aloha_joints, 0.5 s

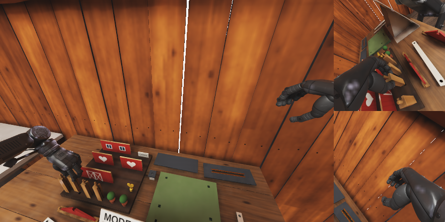R joints 75 93 -36 122 -93 60 -155, 409 -370 1291, 49 9 -86, 85 15 50, 40, tips 15 20 124, 21 74 125, 4 74 125, -12 75 122, -27 77 109. L joints 86 56 -101 56 132 -88 -109, 466 408 940, 0 0 -100, 25 97 0, 17, tips 14 -33 125, 22 -65 124, 3 -65 124, -10 -40 66, -21 -39 59. Torso joints 342. Base. Head -2 27. Camera 89 -3 1463, 88 -3 -47, -3 -100 0
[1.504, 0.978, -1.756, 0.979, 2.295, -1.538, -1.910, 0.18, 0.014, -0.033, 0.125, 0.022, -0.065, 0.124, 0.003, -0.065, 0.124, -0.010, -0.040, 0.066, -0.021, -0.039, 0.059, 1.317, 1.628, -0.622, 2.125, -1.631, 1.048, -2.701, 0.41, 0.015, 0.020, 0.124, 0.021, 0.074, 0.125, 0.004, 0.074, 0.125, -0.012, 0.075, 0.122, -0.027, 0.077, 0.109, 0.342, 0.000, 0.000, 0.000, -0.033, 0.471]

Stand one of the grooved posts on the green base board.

[1.658, 1.006, -1.774, 1.029, 2.304, -1.636, -1.816, 0.02, 0.014, -0.050, 0.120, 0.021, -0.058, 0.122, 0.004, -0.058, 0.121, -0.010, -0.040, 0.066, -0.021, -0.040, 0.059, 1.318, 1.627, -0.621, 2.124, -1.631, 1.050, -2.702, 0.41, 0.015, 0.020, 0.124, 0.021, 0.073, 0.125, 0.004, 0.075, 0.125, -0.012, 0.075, 0.122, -0.027, 0.077, 0.109, 0.342, 0.000, 0.000, 0.000, -0.033, 0.471]
